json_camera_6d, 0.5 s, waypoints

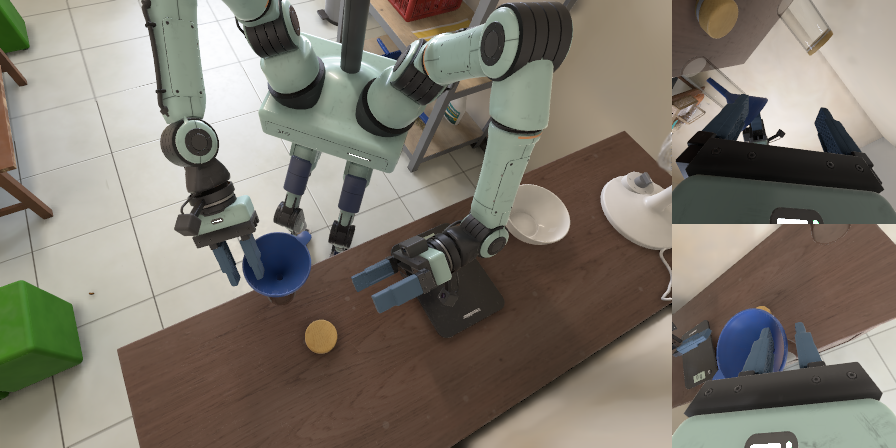R -150 82 616, 28 89 37, -96 28 5, 32. L 56 109 601, -89 41 -19, 26 13 -96, 94. Camera 750, 9 -46 -89
{"right": {"position": [-0.150, 0.082, 0.616], "rotation": [0.055, 0.372, -0.927, -0.960, 0.276, 0.053], "gripper": 0.032}, "left": {"position": [0.056, 0.109, 0.601], "rotation": [0.367, 0.904, 0.217, 0.256, 0.126, -0.958], "gripper": 0.094}}

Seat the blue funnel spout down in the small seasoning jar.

{"right": {"position": [-0.161, 0.044, 0.601], "rotation": [0.055, 0.376, -0.925, -0.959, 0.278, 0.056], "gripper": 0.040}, "left": {"position": [0.055, 0.109, 0.600], "rotation": [0.366, 0.905, 0.216, 0.258, 0.124, -0.958], "gripper": 0.094}}
